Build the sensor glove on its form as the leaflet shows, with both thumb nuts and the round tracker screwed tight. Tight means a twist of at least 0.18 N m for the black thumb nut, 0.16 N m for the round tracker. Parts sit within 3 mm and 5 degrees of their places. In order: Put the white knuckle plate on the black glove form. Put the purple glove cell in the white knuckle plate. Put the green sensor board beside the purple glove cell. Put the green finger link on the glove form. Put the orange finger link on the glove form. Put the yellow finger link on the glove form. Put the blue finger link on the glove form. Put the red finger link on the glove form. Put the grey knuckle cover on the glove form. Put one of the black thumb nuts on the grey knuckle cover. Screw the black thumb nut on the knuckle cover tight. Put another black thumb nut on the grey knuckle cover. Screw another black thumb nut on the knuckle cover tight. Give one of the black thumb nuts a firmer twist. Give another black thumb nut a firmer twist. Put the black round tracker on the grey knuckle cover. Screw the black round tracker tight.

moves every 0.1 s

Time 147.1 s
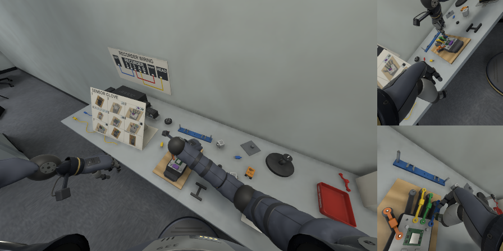C548 R506650336499600499569501572003t514534624i516560625m507545563r490543556l478542550e553620273 L420632299500600500424500435014t515473624i516433626m506456574r490460566l479461559e367528240 E500548

R500502500500501500500
R500503500
R500503500
R500503500
R500503500
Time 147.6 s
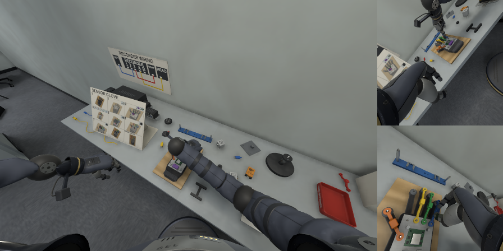C548 R506652336499600499570501572003t515534624i516560625m507545563r490543556l478542550e553620272 L420632299500600500424500435014t515473624i516433626m506456574r490460566l479461559e367528240 E500548

R500503500
R500503500
hold
hold
hold
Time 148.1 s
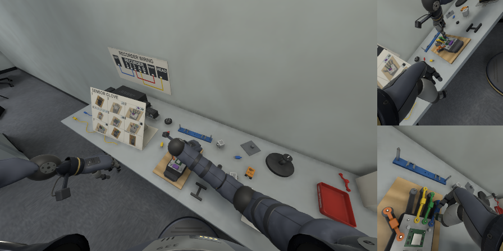C548 R506653336499600499570501572003t514534624i516560625m507545563r490543556l478542550e553621272 L420632299500600500424500435014t515473624i516433626m506456574r490460566l479461559e367528240 E500548

Rt501505499i501495499
Rt499500500i500499500
Rt500499500i500501500
Rt500497500i500502500
Rt501496500i500504500
Rt501495500i500505500m500500502r500499502l500499501
